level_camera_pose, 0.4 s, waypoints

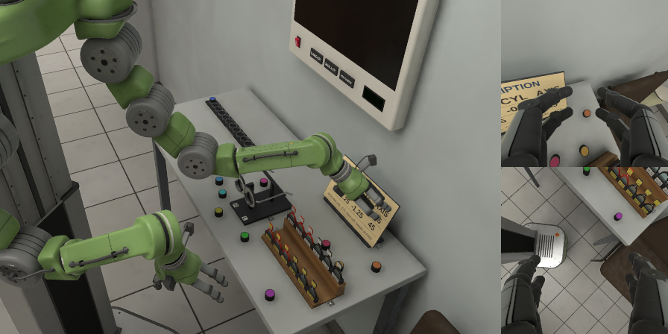R -109 889 647, 16 95 27, 96 -9 -27, 126, tips 18 -74 147, 18 74 147, -18 74 147, -18 -74 147. L 372 898 916, 73 68 -9, 8 -22 -97, 36, tips 18 26 146, 18 -26 146, -18 -26 146, -18 26 146. Base. Camera 1100, 2 64 77, 100 -3 0
R473722412516595527596491473126t500500500i500500500m500500500r500500500 L593724479573568491508478403036t500500500i500500500m500500500r500500500 B500500500

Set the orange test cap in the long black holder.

R473722411516595527596491473126 L593724479573568491508478403035 B500547431
